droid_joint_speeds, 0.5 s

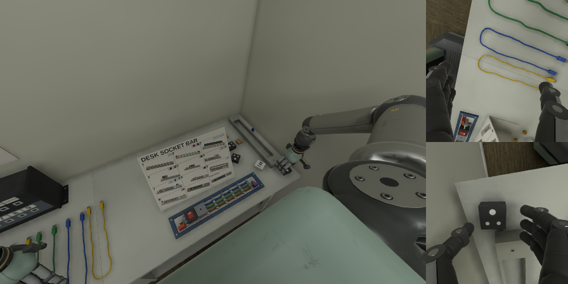R joints 65 79 -115 76 -41 7 6, 333 -634 61, 0 1 -100, 9 100 1, 71, tips 0 -45 145, 23 43 147, 0 43 146, -23 43 146. L joints 100 71 -124 117 -66 -7 -32, 401 381 211, -1 -1 -100, 96 26 -1, 126, tips 0 76 145, 23 -74 147, 0 -74 147, -23 -74 147. Torso joints 917. Base. Head -30 50. Camera 121 -40 839, 56 -32 -77, -50 -87 0

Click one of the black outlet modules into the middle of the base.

[0.09, -0.07, -0.22, -0.09, 0.11, 0.08, 0.13, 0.50, 0.000, 0.011, 0.000, 0.000, -0.012, 0.000, 0.000, -0.011, 0.000, 0.000, -0.011, 0.000, 0.00, 0.00, 0.00, 0.00, 0.00, 0.00, 0.00, 0.00, 0.000, 0.000, 0.000, 0.000, 0.000, 0.000, 0.000, 0.000, 0.000, 0.000, 0.000, 0.000, 0.001, 0.000, 0.000, 0.000, 0.00, 0.00]
